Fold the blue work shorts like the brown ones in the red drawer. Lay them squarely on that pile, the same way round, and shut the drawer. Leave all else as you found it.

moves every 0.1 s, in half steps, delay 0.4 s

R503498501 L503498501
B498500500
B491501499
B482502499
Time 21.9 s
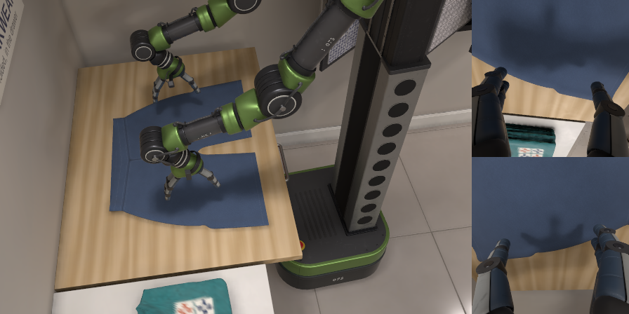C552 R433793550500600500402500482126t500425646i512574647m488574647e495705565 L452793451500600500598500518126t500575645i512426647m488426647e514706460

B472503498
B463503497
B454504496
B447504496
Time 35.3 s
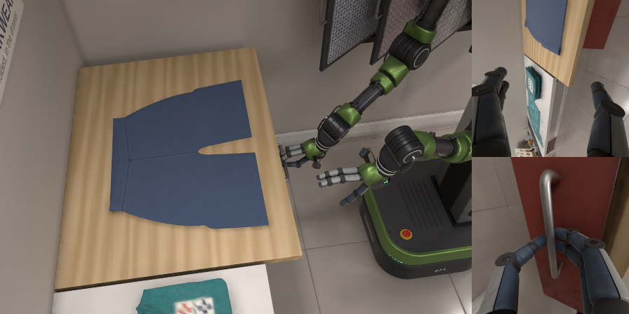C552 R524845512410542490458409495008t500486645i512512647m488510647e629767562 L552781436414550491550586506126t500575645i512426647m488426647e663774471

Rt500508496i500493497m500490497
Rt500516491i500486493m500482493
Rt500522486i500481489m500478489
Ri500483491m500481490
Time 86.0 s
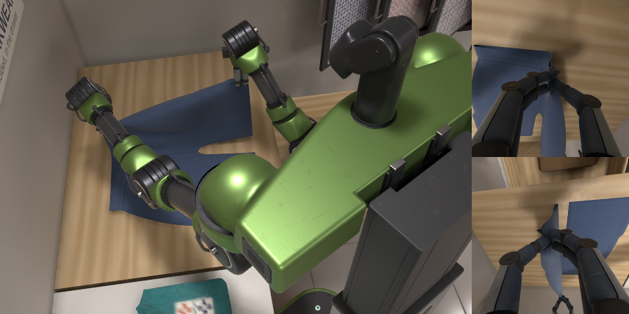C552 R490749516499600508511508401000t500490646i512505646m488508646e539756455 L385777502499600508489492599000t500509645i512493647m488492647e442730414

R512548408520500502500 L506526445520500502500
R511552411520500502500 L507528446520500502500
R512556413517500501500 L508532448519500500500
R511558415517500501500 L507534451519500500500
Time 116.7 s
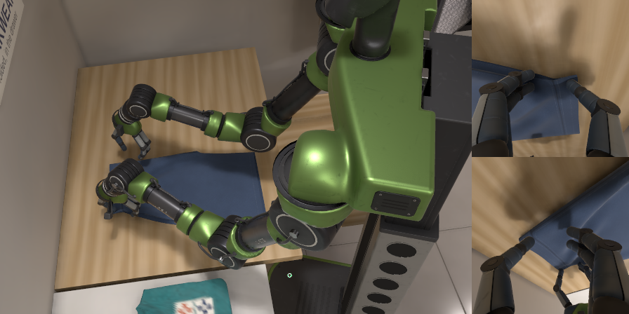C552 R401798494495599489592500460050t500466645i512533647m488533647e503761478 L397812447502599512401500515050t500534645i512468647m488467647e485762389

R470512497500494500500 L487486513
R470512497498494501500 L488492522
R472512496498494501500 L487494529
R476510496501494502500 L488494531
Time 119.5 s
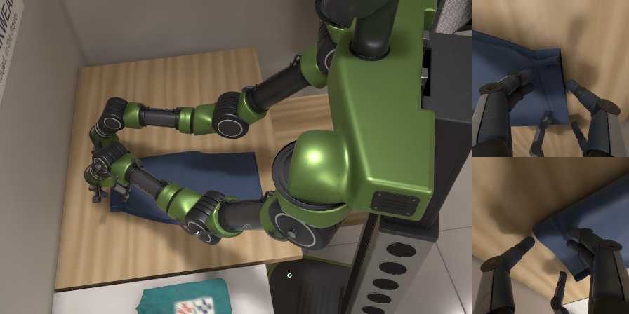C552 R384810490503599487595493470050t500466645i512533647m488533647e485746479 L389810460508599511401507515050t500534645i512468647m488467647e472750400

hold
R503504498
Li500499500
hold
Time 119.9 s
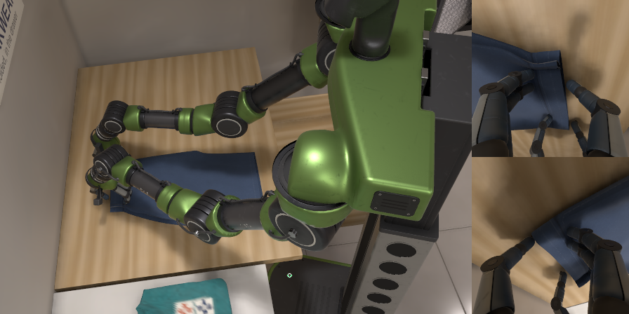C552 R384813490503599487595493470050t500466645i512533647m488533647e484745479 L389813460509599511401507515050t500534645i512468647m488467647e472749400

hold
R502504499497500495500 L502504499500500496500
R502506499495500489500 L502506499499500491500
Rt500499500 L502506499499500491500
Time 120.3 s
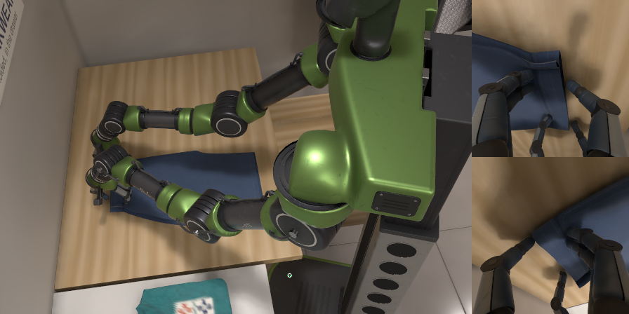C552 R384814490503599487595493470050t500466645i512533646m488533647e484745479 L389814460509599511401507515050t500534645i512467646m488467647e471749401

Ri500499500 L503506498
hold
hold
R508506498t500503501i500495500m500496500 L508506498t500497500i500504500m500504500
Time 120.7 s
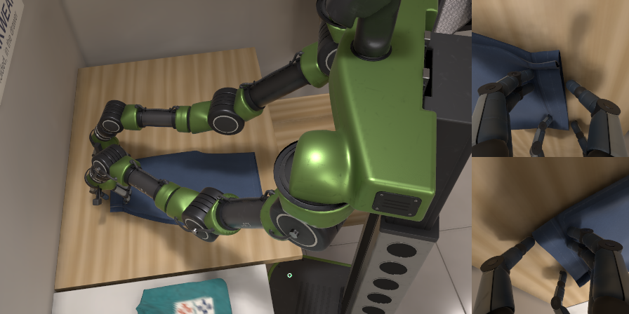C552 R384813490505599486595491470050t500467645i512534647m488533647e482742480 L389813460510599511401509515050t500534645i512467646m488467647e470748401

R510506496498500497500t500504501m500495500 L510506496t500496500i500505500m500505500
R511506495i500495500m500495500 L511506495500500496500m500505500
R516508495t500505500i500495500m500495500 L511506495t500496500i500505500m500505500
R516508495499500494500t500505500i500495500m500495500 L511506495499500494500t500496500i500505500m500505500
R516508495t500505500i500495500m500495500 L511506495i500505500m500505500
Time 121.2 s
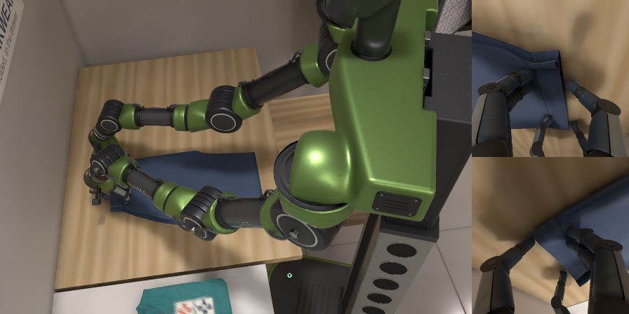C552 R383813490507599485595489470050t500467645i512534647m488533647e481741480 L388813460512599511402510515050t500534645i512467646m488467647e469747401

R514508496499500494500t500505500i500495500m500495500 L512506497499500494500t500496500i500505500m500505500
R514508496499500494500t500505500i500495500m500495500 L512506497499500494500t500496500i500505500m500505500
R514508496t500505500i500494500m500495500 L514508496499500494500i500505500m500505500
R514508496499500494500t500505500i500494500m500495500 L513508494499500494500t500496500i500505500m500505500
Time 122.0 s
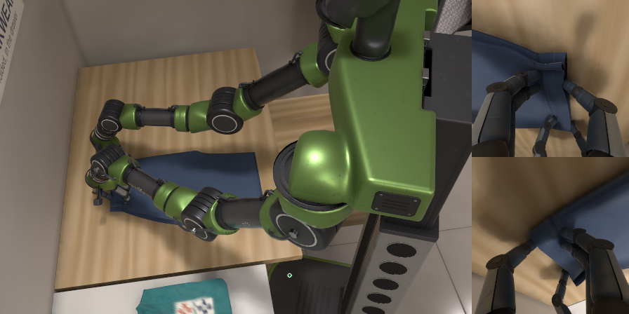C552 R385813489509598485594486470031t500475645i512523647m488521647e481742480 L390813460515598510402513515033t500528645i512477647m488479647e470747401

R514506496499500494500t500504501m500494500 L514510496499500491500t500495500i500506500m500505500
R512506497499500494500t500504500i500494500 L513510494498500492500t500494500i500506500m500506500
Rt500504500i500495500m500495500 Lt500494500i500506500m500506500
Rt500505500i500494500m500494500 Lt500494500i500507500m500506500
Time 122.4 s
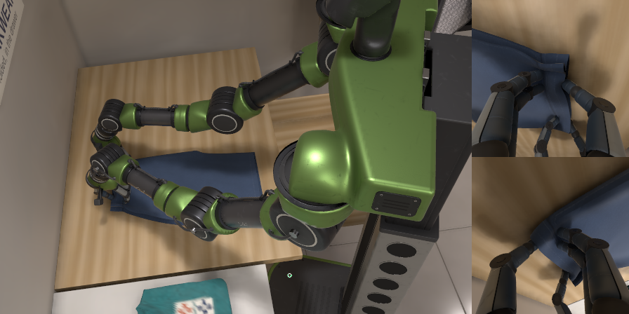C552 R387813489512598483594484470020t500480645i512518647m488516647e481742480 L391813460517598510402515515027t500527646i512481647m488485647e469747401

R508506498t500505500i500494500m500494500 Lt500494500i500507499m500506499
Rt500505500i500494499m500494499 Lt500494500i500508499m500507499
Rt500505500i500499499m500493499 Lt500494500i500508499m500507499
Rt500506500m500493499 Lt500499499i500503499m500507499
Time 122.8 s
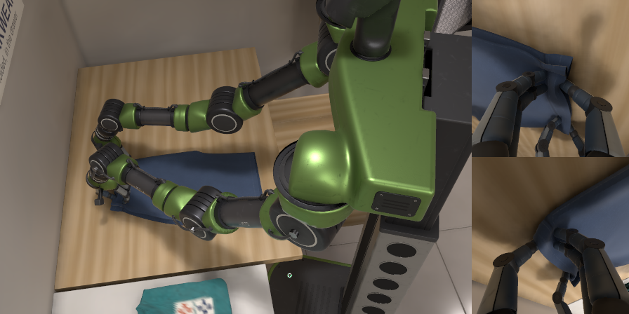C552 R388813488514598483594481470012t500484645i512513647m488511647e481741480 L392813459520598510403518514017t500523646i512487647m488490647e469747401

Rt500505498i500495498m500495498 Lt500492497i500508497m500506497
Rt500514493i500486495m500487494 Lt500482493i500515493m500514493
Rt500523487i500479491m500480489 Lt500474488i500522490m500520489
Rt500525485i500477490m500478488 Lt500474487i500522489m500521489
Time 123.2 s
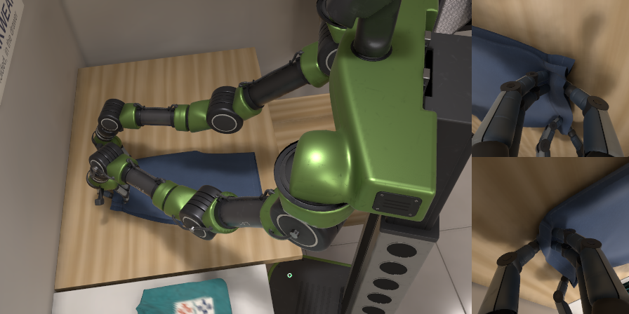C552 R388813488515597482594481470004t500488646i512511647m488507648e481741480 L393813459520597509403519514010t500519647i512490648m488494648e469746402

hold
Lt500477488
Rt500525486
hold
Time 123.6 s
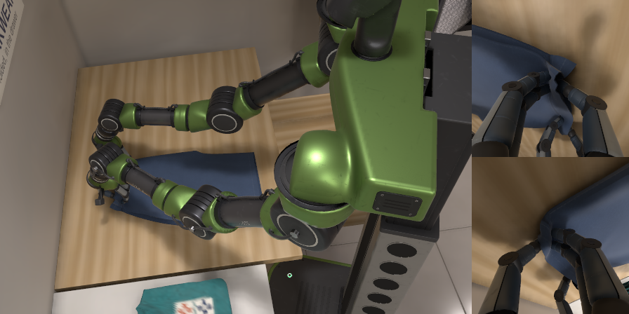C552 R388813488515597482594481470001t500489645i512509646m488506647e481741480 L393813459521597509403520514003t500514644i512494646m488495647e469746402

R503504501 L504506495
R503500501 L504502495
R506490501501500502500 L505494497499500503500
R508478502502500503500i500480490 L507482496
R511468503503500505500 L510470496500500504500
R514460501503500505500 L512460497501500506500
R516458499501502506500 L517458497502500508500
R517458501502502508500 L518460498501500509500
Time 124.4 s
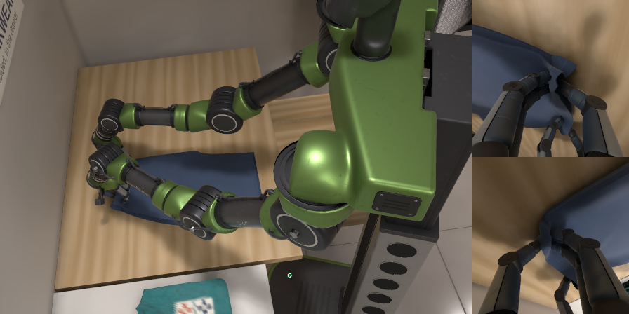C552 R388813488515597482594480470000t500489645i512508646m488506647e481742480 L393813459521597509403520514002t500514644i512495646m488496647e469747402

R520460502502502508500 L518460498
R521460504504502507500 L521462499500500507500t500479490i500516491m500519490
R523462502503502505500 L521462499501500506500t500478489i500517491
R524462501501502506500 L525464499501500506500t500477489i500518491m500520489
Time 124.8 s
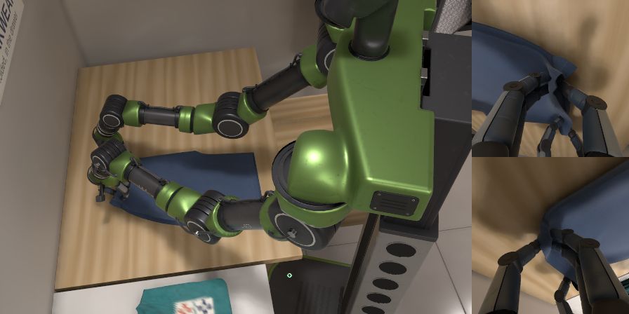C552 R390808488512598484594484470000t500489645i512507646m488506647e486747479 L395808459518598510402516515001t500514644i512495646m488496647e472750400

R523468502501502506500 L523468500501500506500
R518474503 L519474500
R514484503 L513484499
L506490499
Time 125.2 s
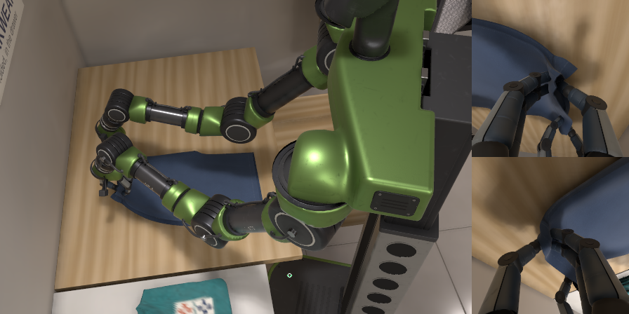C552 R392802489508599485594488469000t500489645i512507646m488506647e491751478 L397802460514598510402513515001t500514644i512496646m488496647e476753399

hold
hold
R506492501501500502500 L505492497499500503500
R510486501 L511486498
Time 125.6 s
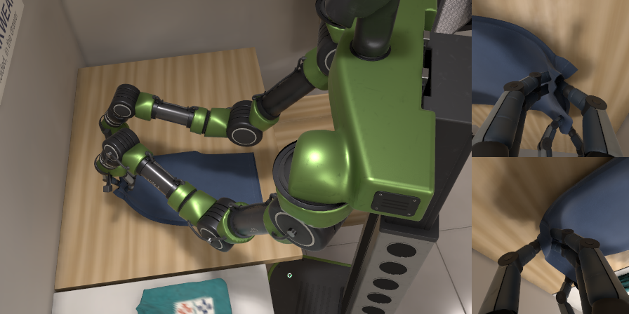C552 R396797489504599485594491468000t500489645i512507646m488506647e494754478 L401797460511599511402509515001t500514644i512496646m488496647e479755398

R520474502 L521476499i500518490
R530464503502502503500 L531466500501500502500
R541452505 L540454501502498503500
R551446506503504505500 L549446503500498504500
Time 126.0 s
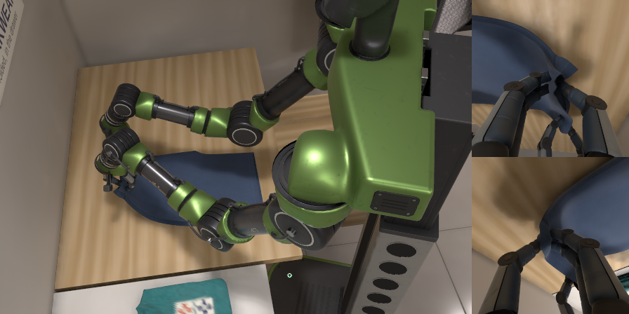C552 R396797489505599485594491468000t500489645i512507646m488506647e495755478 L401797460511599511402509515001t500514644i512496646m488496647e479755398

R555442506 L554440504500498504500
R558440507502504503500 L559440504500498504500
R560440506502504503500 L559442504500498504500
R561442507502504503500 L559442504500498504500t500479490i500516492m500518490
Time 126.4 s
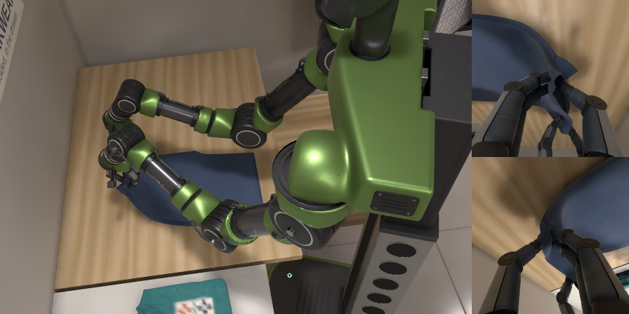C552 R400792489503599486594493468000t500490645i512507646m488506647e498757478 L405792460509599511401508515001t500514644i512496646m488496647e482757398

R562444506502504503500 L561444504500498504500t500478489i500517491m500519489
R565444507502504503500 L563446503t500479490i500516492m500518490
R565446507502504503500 L566446504499498503500t500485494i500511495m500514494
R568448507502504503500 L566448504499498503500t500489496i500508496m500511495
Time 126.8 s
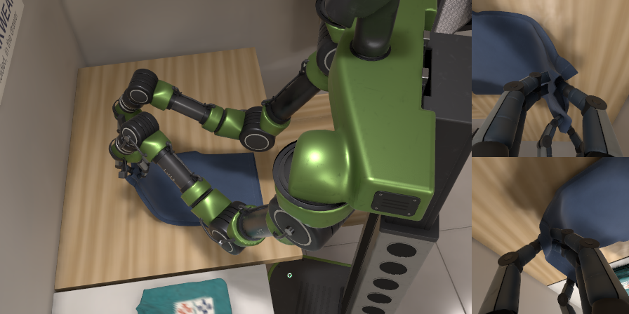C552 R408783490500599487594495466000t500490645i512507646m488506647e504761478 L413783461506599512401505513001t500514644i512496646m488496647e486759398

R568450507502504503500 L569452505500498504500t500490496m500510495
R571454508502504503500 L570456504500498504500i500508496m500510495
R572456507502504503500 L572460503499498506500
R572462507500504504500 L571462505499498506500t500487495i500510495m500512494
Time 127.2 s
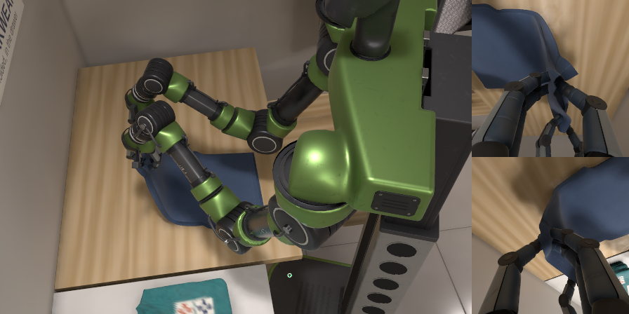C552 R419773491497599488593499464000t500490645i512507646m488506647e509764478 L424773463503599512401502512001t500514644i512496646m488496647e490761399

R568466507500504504500 L566466504499498506500t500484493i500512494m500514493
R561474507500502504500 L559472504499498506500t500482492i500514493m500516492
R545480505500502504500 L545480501t500480490i500515492m500518490
R533486503 L532488499499500503500t500478489i500517491m500519489
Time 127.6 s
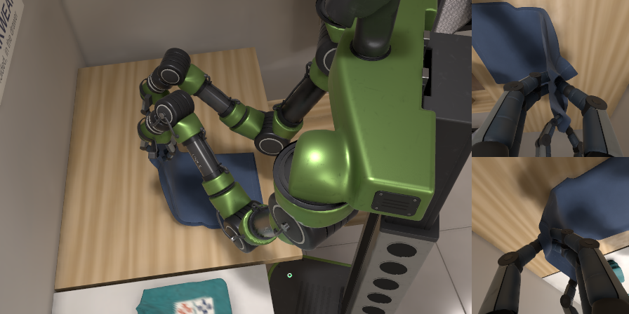C552 R429767493494599488592501462000t500490645i512507646m488506647e514766478 L434767464501599512401499511002t500515645i512496646m488496647e495762400

Lt500477488i500518490m500520489
hold
hold
Li500517491
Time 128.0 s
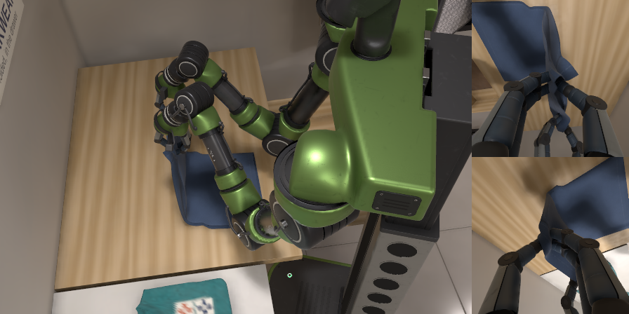C552 R440761494491599488592504460000t500490645i512507646m488506647e520768478 L445761465497599512401495510001t500515644i512496646m488496647e499763401

hold
hold
hold
L501498497
hold
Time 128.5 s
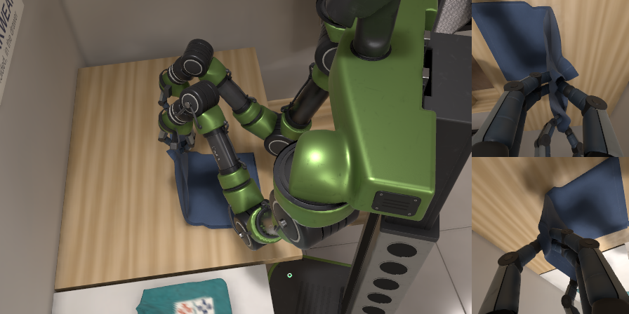C552 R442760494490599488592504460000t500490645i512507646m488506647e521769478 L447760465496599512401495510001t500514644i512496646m488497647e500763401

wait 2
R498498501 L498498497 B498499500
R496498500 L494498499 B497499501
R494498501 L493498500 B496499501
R494498501 L492498498 B496499501
R489498502 L487500498 B495498501
R487498501 L485500498 B494498502
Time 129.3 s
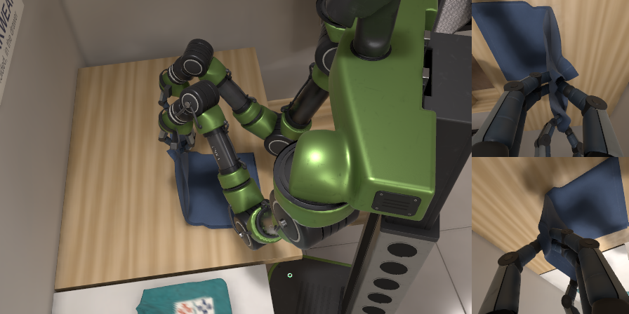C552 R442760494490599488592504460000t500490645i512507646m488506647e521769478 L447760465496599512401495510001t500514644i512496646m488497647e500763402

R485498502501502502500 L483498499 B492497502
R483498503 L481498500 B491497502
R482496502 L481498500 B491497502
R479496504500502500500 L478498499500502500500 B490497502
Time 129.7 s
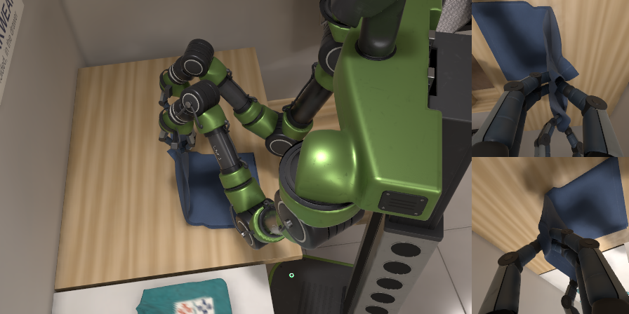C552 R442760494490599488592504460000t500490645i512507646m488506647e522768478 L447760465496599511401495510001t500514644i512496646m488497647e501762402

R476498503 L474498500 B489497503
R474498504 L471498499 B489496503
R474498504501502502500 L471498502501502502500 B488496503
R472498503 L469498500 B487496503
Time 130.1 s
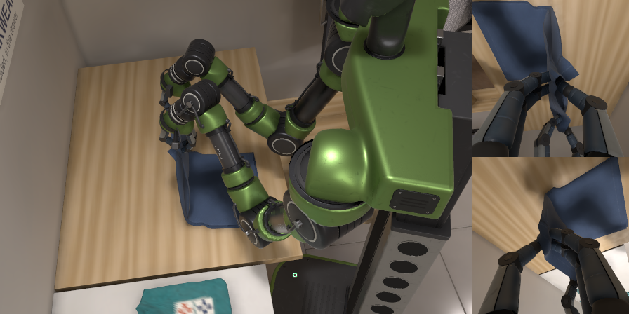C552 R443760494490599488592505460000t500490645i512507646m488506647e523768478 L448760465496599511401495509001t500514644i512496646m488497647e504762402

R471498506 L469498503 B486496503
R470496504503502501500 L467496499 B486495503
R468498505 L463498501500502500500 B485495503
R466498507500504500500 L463498501 B485495504
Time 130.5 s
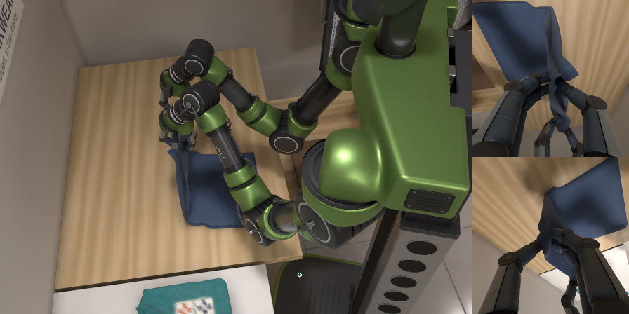C552 R443760494490599488592504461000t500490645i512507646m488506647e524766479 L448760465497599511401495510001t500514644i512496646m488496647e506761403

R465498505 L463500501500502500500 B485495504
R464496506 L462498502 B484494504
R464498506 L462498502501502502500 B484494504
R464496506503502501500 L462498502 B483494504
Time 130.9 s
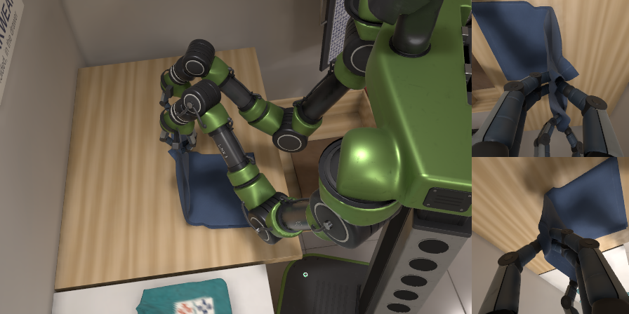C552 R443761494490599488592504461000t500490645i512507646m488506647e526765479 L448760465496599511401495510001t500514644i512496646m488496647e510759404

R464498506503504501500 L459498502501502502500 B483495504
R461496505 L458498500 B483495504
R461496505 L458498500500502500500 B483495504
R461498505500502500500 L458498500 B483494504
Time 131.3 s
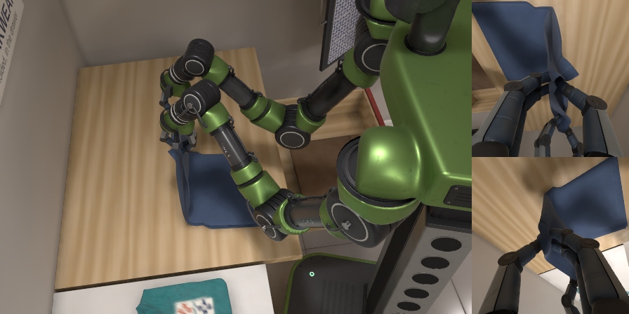C552 R443760494490599488592504461000t500490645i512507646m488506647e528763480 L448760465496599511401495509001t500514644i512496646m488496647e513757405

R462498507 L457498503500502500500 B483494504
R462498507501502502500 L460498504501502502500 B483494504
R462496507501504502500 L460498504 B483494504
R463496504 L461496501501502502500 B483494504
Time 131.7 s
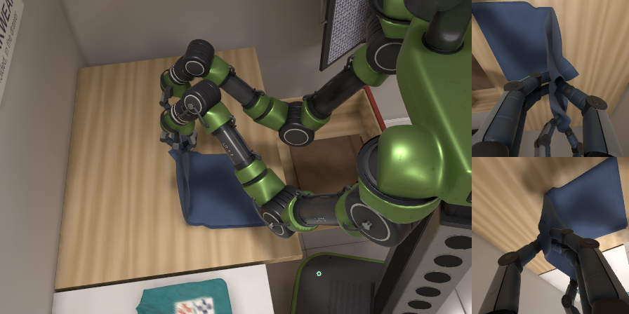C552 R443760494490599488592504461000t500490645i512507646m488506647e531760481 L448760465496599511401495509001t500514644i512496646m488496647e517755405

R464496506 L461496501 B483495504
R464498506 L459498502500502500500 B484495504
R465498505501502502500 L461498501 B484495504
R465498505 L461498501501502502500 B485495504
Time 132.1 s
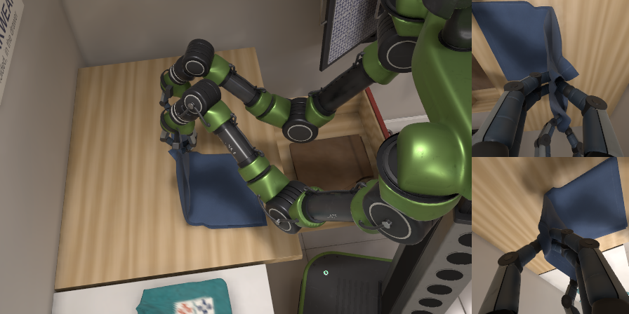C552 R443761494490599488592504460000t500490645i512507646m488506647e533757481 L448761465496599511401495509001t500514644i512496646m488496647e521752407

R466498507 L463498501 B485495503
R467496504501502502500 L465498500501502502500 B486495503
R468496505 L465496500 B486495503
R472496503500504500500 L467498499500502500500 B486496503
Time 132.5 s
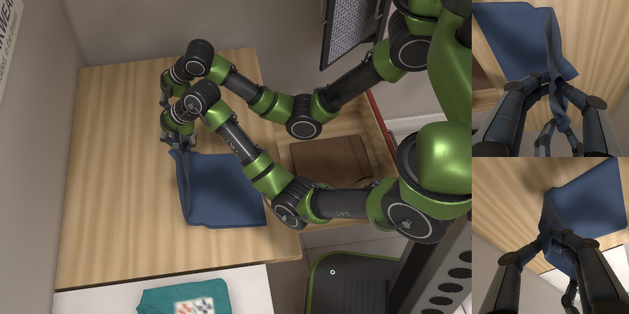C552 R443760494490599488592504461000t500490645i512507646m488506647e536754482 L448760465496599511401495509001t500514644i512496646m488496647e524749408

R472496503 L468498498 B487496503
R474496504 L471498499 B488496503
R474496504 L473498498 B489496503
R475498506503502501500 L474498500503502501500 B489496503
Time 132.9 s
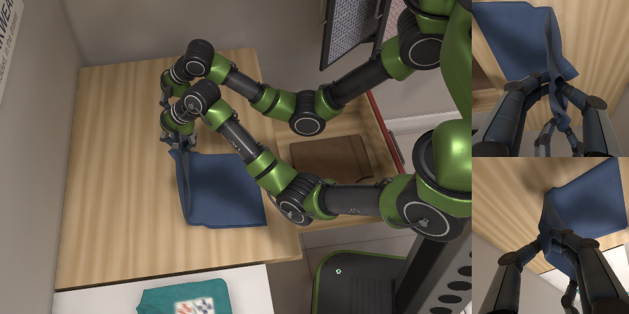C552 R443760494490599488592504461000t500490645i512507646m488506647e538751483 L448760465496599511401495509001t500514644i512496646m488496647e527746408

R479498504 L477496500 B490497502
R480498503 L478498499 B491497502
R483496503 L480496498 B492498502
R485498502500502500500 L482498497500500500500 B493498502
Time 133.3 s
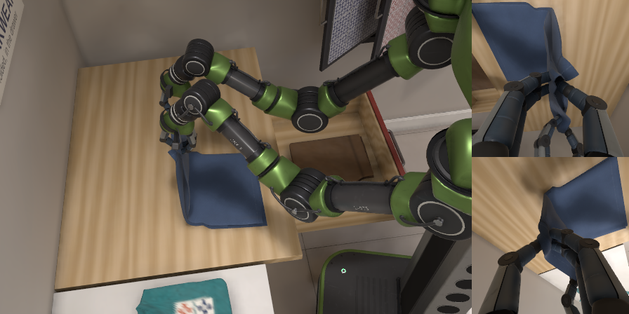C552 R443760494490599488592504461000t500490645i512507646m488506647e539748483 L448761465496599511401495509001t500514644i512496646m488496647e530743409

R487496501 L485498498 B494498501
R489496502 L486498497 B495498501
R490496504 L489498497 B496498501
R494498501 L492496498 B497499501
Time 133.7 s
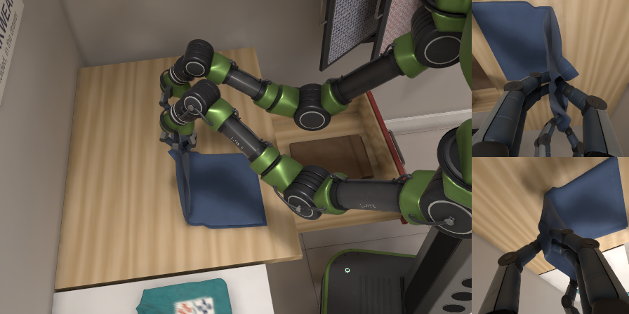C552 R443760494490599488592504461000t500490645i512507646m488506647e541746483 L448760465496599512401495509001t500514644i512496646m488496647e532740409

R497498502 L493498497 B498499501
R498498501
R498496501 L496498498
L498498497501502502500 B499499500
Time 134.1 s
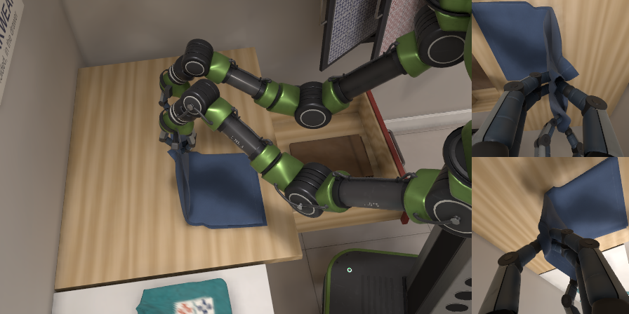C552 R442760494490599488592504460000t500490645i512507646m488506647e541744484 L448760465496599511401495509001t500514644i512496646m488496647e532739410

R498496501501502502500 L498498497 B499498501
L500498496 B499497501
R502496499 L499496494 B499496502
R500498496 L498498492 B498495502
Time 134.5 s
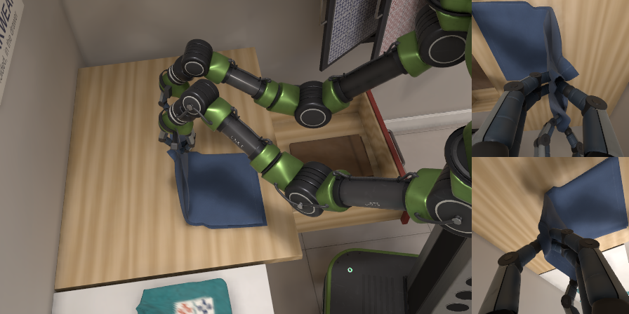C552 R442760494490599488592504461000t500490645i512507646m488506647e541744484 L447760465496599511401495509001t500514644i512496646m488496647e532738410

R499498494500502500500 L495498491500502500500 B498493503
R497498495 L496498490 B498492504
R497496495500504500500 L494496490 B498491504
R496498493 L493498488500502500500 B497491504
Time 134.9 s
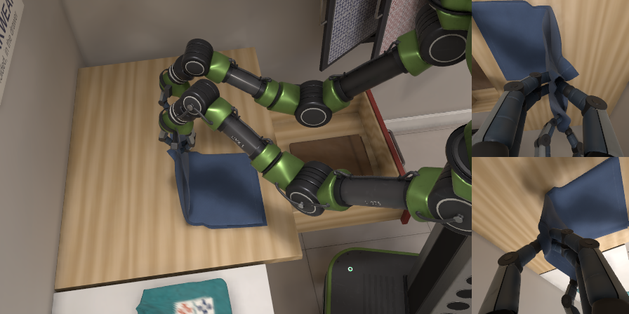C552 R442760494490599488592505460000t500490645i512507646m488506647e542744484 L447760465496599512401495510001t500514644i512496646m488497647e533738411

R496496490 L492498486 B497490505
R496496490503502501500 L493498485500502500500 B496489506
R495496489503504501500 L492498484500502500500 B496487506
R495498489 L491498485500504500500 B496487506
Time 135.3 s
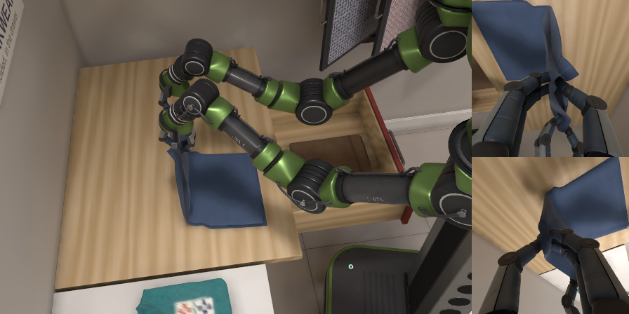C552 R442760494490599488592504460000t500490645i512507646m488506647e542743486 L447760466496599512401495510001t500514644i512496646m488497647e534738412

R495496489500504500500 L491498485 B496486506
R494498490500504500500 L488498484 B496486506
R493498488500504500500 L490498483501502502500 B495485507
R493498488500504500500 L490498483501504502500 B495485508
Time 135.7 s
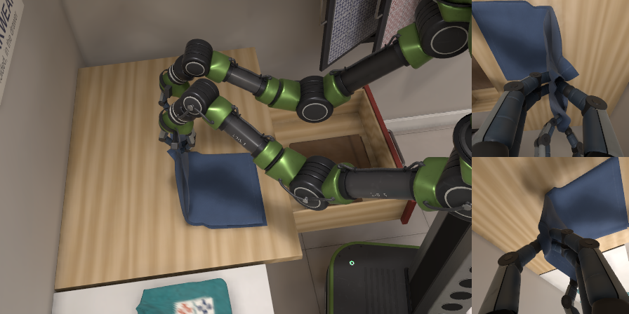C552 R442760494490599489592505460000t500490645i512507646m488506647e542743488 L447760465496599511401495509001t500514644i512496646m488497647e535737414

R494496487500504500500 L488498481 B495484508
R494496487501504502500 L488496481500504500500 B495483508
R493498485501504502500 L486498481500504500500 B495483508
R493498485500504500500 L488498481500504500500 B495483508
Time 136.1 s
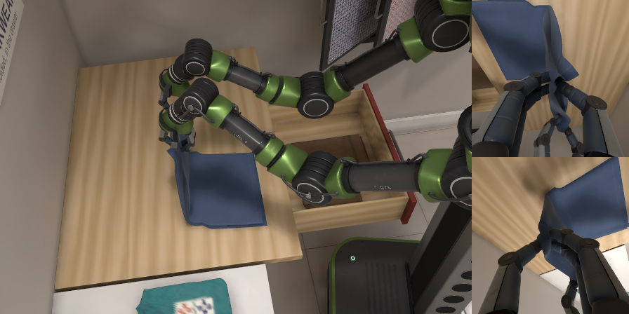C552 R442760494490599488592504460000t500490645i512507646m488506647e543742491 L447760466496599511401495509001t500514644i512496646m488497647e537737417

R493496485500506500500 L488498481500504500500 B495483507
R491496485 L487498480500504500500 B495483508
R493496485 L487496480500504500500 B495483508
R493498485500504500500 L487496480501504502500 B495483508
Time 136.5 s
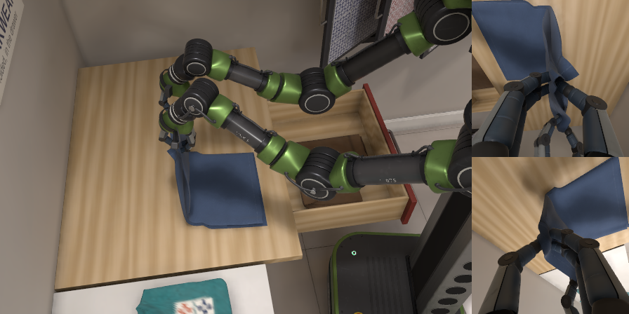C552 R442761494490599488592505461000t500490645i512507646m488506647e544741494 L447760466496599511401495509001t500514644i512496646m488497647e539737420

R493498485502506499500 L487496482501504502500 B495483508
R492498486 L487498482 B495483508
R492496486501504502500 L488498481500504500500 B495483508
R494498487501504502500 L488498481 B495484507
